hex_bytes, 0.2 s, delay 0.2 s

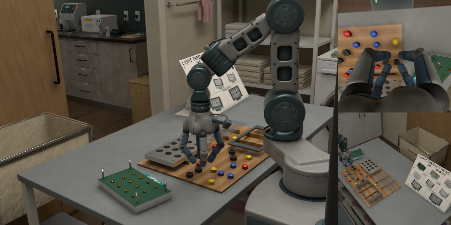R 75 548 1167, 0 100 0, -100 0 -4, 32, tips 0 -26 157, 26 0 157, 0 26 157, -26 0 158. Base. Camera 634, -2 32 95, 100 5 0

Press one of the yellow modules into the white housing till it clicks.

8897788028007FD8E7CCE800800800800800800800800800800800800800800800
